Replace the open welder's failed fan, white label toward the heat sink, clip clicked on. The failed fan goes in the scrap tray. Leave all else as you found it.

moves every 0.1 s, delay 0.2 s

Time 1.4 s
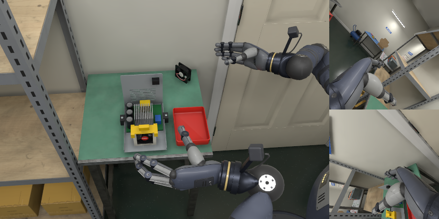C551 R547658434401503488489529595096t515488623i521606624m504606625r487607622l472604602e640690468 L500640339437506578578498563096t515512623i521394624m504394625r487393622l472396602e523675254

hold
Lm500502500
Li498500500m500519499r500511501l500502501
Li496500500m500544485r500542494l502524507
Li495500500m501554462r502563467l506554496
Lm502539457r503549448l507560468
Li498500500m502516471l504536455
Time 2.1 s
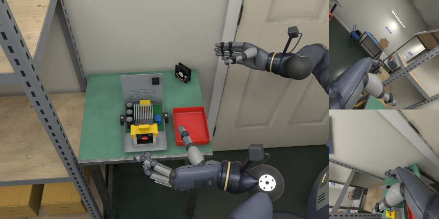C551 R547658434401503488489529595096t515488623i521606624m504606625r487607622l472604602e640690468 L500640339437506578578498563080t515512623i517394624m505441607r488440612l475426609e523675254

Lm501503489l501509466
Lm500501494r500500496l500499488
Lm500500495r500499495l501500495
Ll501499497
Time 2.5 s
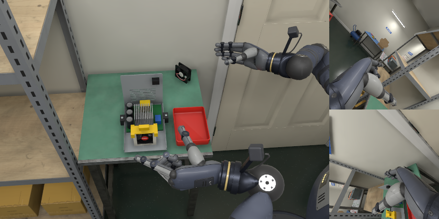C551 R547658434401503488489529595096t515488623i521606624m504606625r487607622l472604602e640690468 L500640339437506578578498563072t515512623i515395624m506456579r490461571l478462564e523675254

Ri501500500r500489501l500498501 Ll500499497
Ri502500500m501500500r500458494l502476507
Rm502500500r502437467l506446496
Rm502500500r503452448l507440467
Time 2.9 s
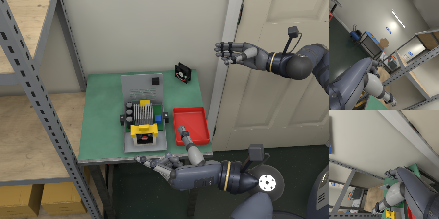C551 R547658434401503488489529595096t515488623i522605624m504606625r487598623l472602604e640690468 L500640339437506578578498563072t515512623i515394624m506456574r490460566l479461560e523675254

Ri501500500l505464455
Rl501491467
Rl500501486
Rr500500498l500501496
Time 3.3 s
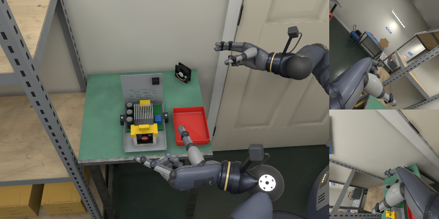C551 R547658434401503488489529595096t515488623i523605624m506606625r490540572l479537569e640690468 L500640339437506578578498563072t515512623i515394624m506456574r490460566l478461560e523675254

R500498500r500500496l500501497 L500498500
R500492500e500492500 L500492500e500492500
R500485500e501484500 L500485500e500485500
R501479500e500479500 L501479500e499479500
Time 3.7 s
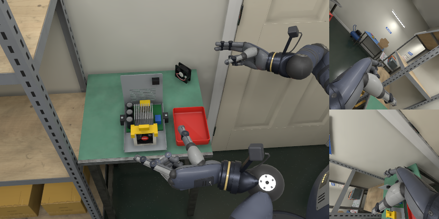C551 R546657434401503488489529595096t515488623i524605624m506606625r490540567l478539560e640688468 L500638339437506578578498563072t515512623i515394624m506456574r490460566l478461560e523673254

R501475499e498478500 L501475500e500477501
R500475500e497478500 L500475500e499477501
R500478500e499479500 L500478499e500480500
R500481500e500481500 L500480499e500481500
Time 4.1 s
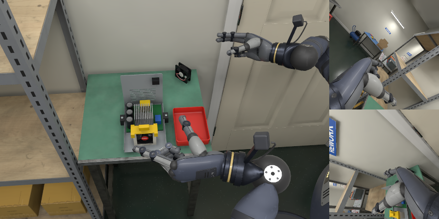C551 R547648434401503488489529595096t515488623i524605624m506606625r490540567l478539560e639681468 L500629340437506578578498563072t515512623i515394624m506456574r490460566l478461560e523666255

R500481500e501481500 L500481500e500481500
R500479500e500479500 L500479500e500479500
R500480500e500480500 L500480500e500480500
R500480500e500480500 L500480500e500480500
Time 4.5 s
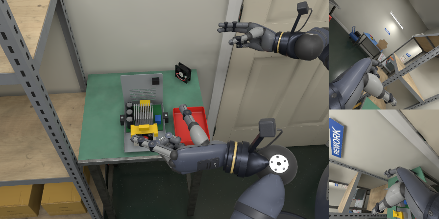C551 R546637434401503488489529595096t515488623i524605624m506606625r490540567l478539560e639670468 L500619339437506578578498563072t515512623i515394624m506456574r490460566l478461560e523655255

R500480500e500479500 L500480500e500479500
R500483500e502481500 L500483500e500482499
R501490500e503486500 L500490500e500486498
hold
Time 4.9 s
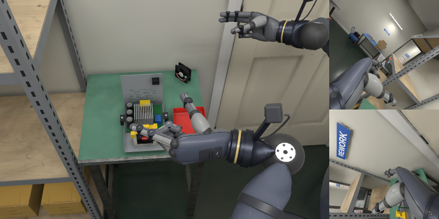C551 R546629434401503488489529595096t515488623i524605624m506606625r490540567l478539560e639661468 L500610339437506578578498563072t515512623i515394624m506456574r490460566l478461560e523646255

hold
R499499500 L500500500
hold
hold
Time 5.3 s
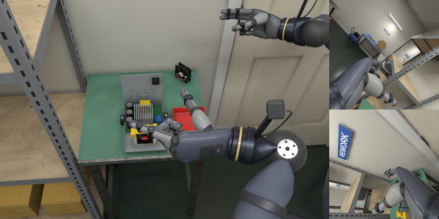C551 R547628434401503488490529595096t515488623i524605624m506606625r490540567l478539560e640659468 L500610339437506578578498563072t515512623i515394624m506456574r490460566l478461560e523644254

B503500499
B514500497
B529500494
B542500491
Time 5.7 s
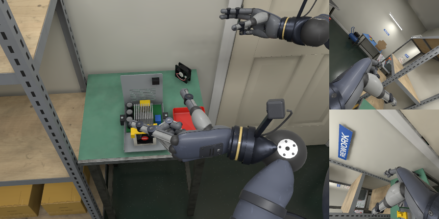C551 R546628435401503488490529595096t515488623i524605624m506606625r490540567l478539560e640659468 L500609340438506578578498563072t515512623i515394624m506456574r490460566l478461560e523644254

B547500489
B543500490
B532500492
B516500496
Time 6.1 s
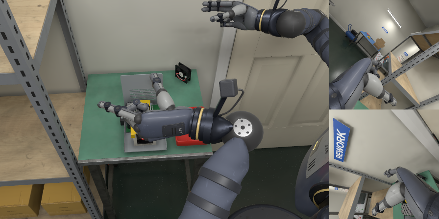C551 R529629448400504491493529595096t515488623i524605624m506606625r490540567l478539560e625659478 L480610354440506580580498560072t515512623i515394624m506456574r490460566l478461560e502644268

hold
hold
hold
hold
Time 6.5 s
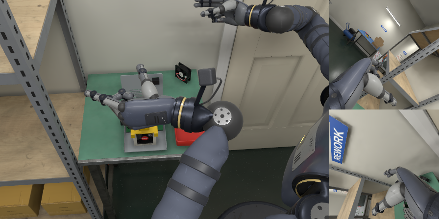C551 R528628450400503492493529595096t515488623i524605624m506606625r490540567l478539560e623659480 L478609357441506580580498560072t515512623i515394624m506456574r490460566l478461560e498644271

hold
hold
hold
hold
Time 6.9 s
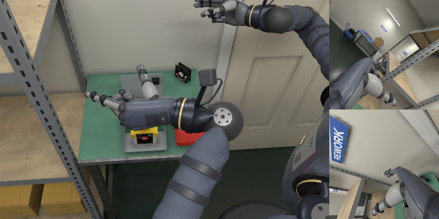C551 R528628450400503492493529595096t515488623i524605624m506606625r490540567l478539560e623659480 L478610357440506580580498560072t515512623i515394624m506456574r490460566l478461560e498644270

hold
R492503500499500499500t500502501i500496501m500498500 L500510506498502499500t500498501i500502501
R484506499497500497500t500510501i500486501m500489500 L500520511497504498500t500490502i500510502
R476509498496499495500t500511501i500486501m500488500 L500530517495506497500t500488501i500512501
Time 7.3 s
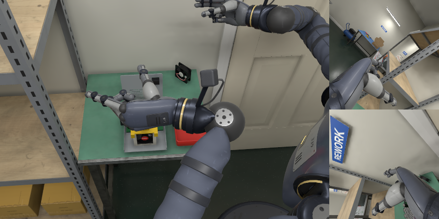C551 R528628449400503492493529595096t515488623i524605624m506606625r490540567l478539560e623659480 L478610357441506580580498560072t515512623i515394624m506456574r490460566l478461560e498644270

R469512498495499494500t500513501i500489500m500488500 L500539521494507496500t500487501i500510500e499514502
R466514498494499494500t500512500i500489500m500488500 L501542523493508496500t500492500i500506499e499516501
R465514498493499493500t500512500i500489500m500488500 L501542523493508497500i500509499e500515503
R465515497494500493500t500511500i500489500m500488500 L501543523493508497500t500497498i500510500
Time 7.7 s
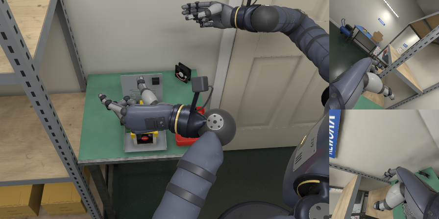C551 R514634448401511490495537593069t515504625i524587626m506590625r490540567l478539560e609662477 L479627366450517585586499550048t515496626i515410626m506456574r490460566l478461560e497651271

R467517496496500493500t500511500i500496500m500488500 L502544521492508497500t500491500i500504500
R471523495498500492500t500509500i500495500m500495500 L502545520492508497500t500497500i500504500
R476527495500500493500t500502500i500496500m500496500 L502544519493508497500t500483499i501519498m500500498r500500498l501500498e502515502
R484531495503501494500t500503500 L502545517493508497500t500498500i500502500m500500501r499500500l501500500e503513501
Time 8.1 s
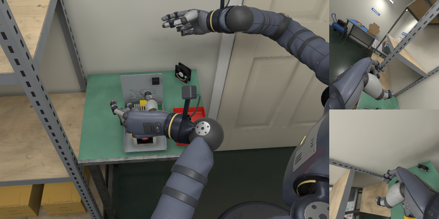C551 R501641447403521488498544590045t515516625i524577626m506576625r490540567l478539560e600662474 L480645375460528588591500541039t515491625i515418626m506456574r490460566l478461560e497657273

R491535494506500494500t500506499i500496499m500495499r500500499l501500499 L502545516493508498500t500499500i500499500m500500501r500500501e503514501
R498536493508500494500t500502500i500499500m500499500l501500500 L502546515493507498500i499491500l500500501e502516501
R503537493510500495500 L502546514493507498500e503516503
R507536493511499496500i500501500 L502547513493507498500e503515502
